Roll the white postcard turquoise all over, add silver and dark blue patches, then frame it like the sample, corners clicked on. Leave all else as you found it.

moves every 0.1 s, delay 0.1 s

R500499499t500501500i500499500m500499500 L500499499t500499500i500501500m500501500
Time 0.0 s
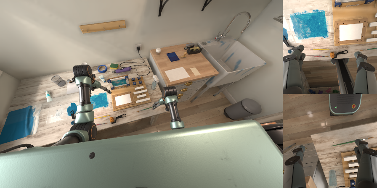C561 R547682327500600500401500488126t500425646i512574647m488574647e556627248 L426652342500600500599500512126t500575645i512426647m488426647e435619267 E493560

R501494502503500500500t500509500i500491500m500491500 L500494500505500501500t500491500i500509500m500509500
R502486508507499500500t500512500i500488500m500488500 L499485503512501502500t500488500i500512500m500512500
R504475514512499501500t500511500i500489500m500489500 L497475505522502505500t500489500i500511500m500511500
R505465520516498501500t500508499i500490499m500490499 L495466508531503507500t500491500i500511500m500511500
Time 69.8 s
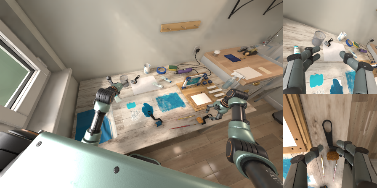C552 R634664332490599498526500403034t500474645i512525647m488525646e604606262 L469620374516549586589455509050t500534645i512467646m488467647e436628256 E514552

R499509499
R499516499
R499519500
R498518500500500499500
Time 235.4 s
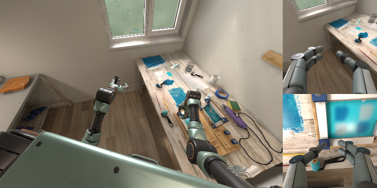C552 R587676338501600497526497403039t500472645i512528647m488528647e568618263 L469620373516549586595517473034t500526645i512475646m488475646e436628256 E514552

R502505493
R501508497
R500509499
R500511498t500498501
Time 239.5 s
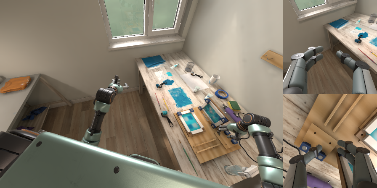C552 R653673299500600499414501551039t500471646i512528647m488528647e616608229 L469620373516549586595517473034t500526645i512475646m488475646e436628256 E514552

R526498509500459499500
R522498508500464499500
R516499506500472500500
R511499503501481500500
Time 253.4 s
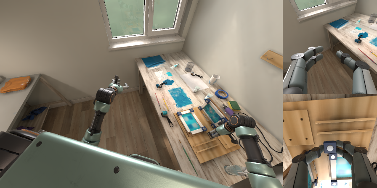C552 R625673299499600500403499475026t500479644i512522646m488522646e606616222 L469620373516549586595517473034t500526645i512475646m488475646e436628257 E514552

R441499511500501501500
R448498510
R456499509500500501500
R469499506
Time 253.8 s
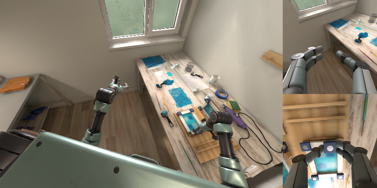C552 R602673304498600500403498475026t500479644i512522646m488522646e587625227 L469620373516549586595517473034t500526645i512475646m488475646e436628256 E514552

R480499503
R490499501
R497500500
hold
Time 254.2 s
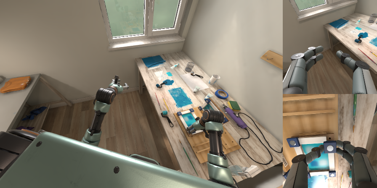C552 R597673305498600500403498475026t500479644i512522646m488522646e581627229 L469620373516549586595517473034t500526645i512475646m488475646e436628256 E514552

R500499499
R500500498
R500506495
R500512492499500501500
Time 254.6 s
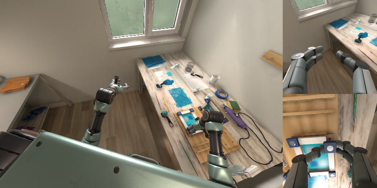C552 R597673305498600500403498475026t500479644i512522646m488522646e581627228 L469620373516549586595517473034t500526645i512475646m488475646e436628256 E514552

R500514493
R500512496
R500509499
R500505501
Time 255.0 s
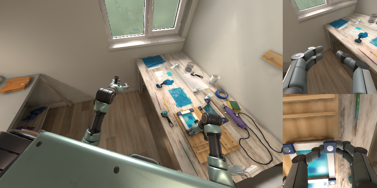C552 R597679303497600499403497475026t500479644i512522646m488522646e581627226 L469620373516549586595517473034t500526645i512475646m488475646e436628256 E514552

R500504501
R500504500
hold
hold
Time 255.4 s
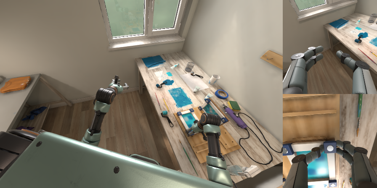C552 R597681304497600499403497475025t500479644i512522646m488522646e580627227 L469620373516549586595517473034t500526645i512475646m488475646e436628257 E514552

Ri500476490m500476490
hold
Rt500521491i500481493m500481493
Rt500507498i500493499m500493499
Rt500499500i500501500m500501500
Rt500498500i500502500m500502500
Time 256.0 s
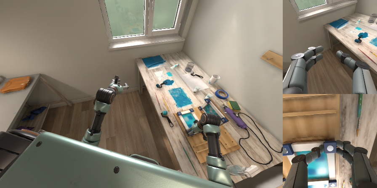C552 R597681304497600499403497475028t500478644i512523647m488523647e580627227 L469620374516549586595517473034t500526645i512475646m488475646e436628257 E514552

R500501499500500500500t500497500i500503499m500503499
Rt500496500
R500501498i500502500m500502500
Rt500496501
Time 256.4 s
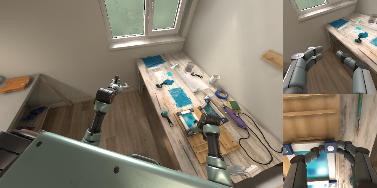C552 R597681304497600499403497475032t500477643i512526646m488526646e580627227 L469620373516549586595517473034t500526645i512475646m488475646e436628257 E514552

R500500498t500496501
R500494498
R498489498
R491488497
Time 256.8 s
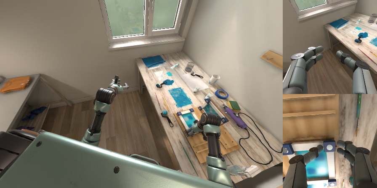C552 R597679303497600499403497475036t500473644i512527646m488527646e580627227 L469620373516549586595517473034t500526645i512475646m488475646e436628256 E514552

R485490496t500499501i500501500m500501500
R484495495t500499501
R488500496t500499501
R493505497
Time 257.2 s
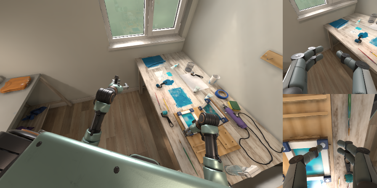C552 R591677302497600499403497475038t500472645i512527646m488527646e576628226 L469620373516549586595517473034t500526645i512475646m488475646e436628256 E514552

R498508499t500499500
R500509500
R500511499
R499513499
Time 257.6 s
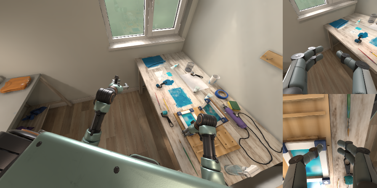C552 R591679303499600500403499476037t500473644i512527646m488527646e574628226 L469620374516549586595517473034t500526645i512475646m488475646e437628257 E514552

R498515499t500497502
R498515499t500496503
Rt500495504
Rt500494504
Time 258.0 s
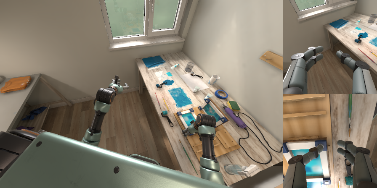C552 R592679303501600500403501476036t500474643i512527646m488527646e574628227 L469620374516548586595517473034t500526645i512475646m488475646e437628258 E514552

Rt500493505
R498514499t500492505
R498508499
R498502499t500491504
R500493500
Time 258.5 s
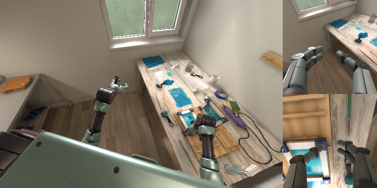C552 R591678303500600500403500476038t500472646i512527646m488527646e574628226 L469620374516549586595517473034t500526645i512475646m488475646e437628258 E514552

R501483501t500493502
R502474507504499500500t500499499
R503469512510499498500t500504498
R505464519517499495500t500505498
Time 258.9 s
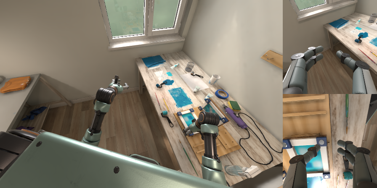C552 R591672303499600501403499475045t500466648i512527646m488527646e574628226 L469620373516549586595517473034t500526645i512475646m488475646e436628256 E514552

R507459525522499493500
R507456528525499491500t500502499
R507456529526499491500
R507456528526499491500
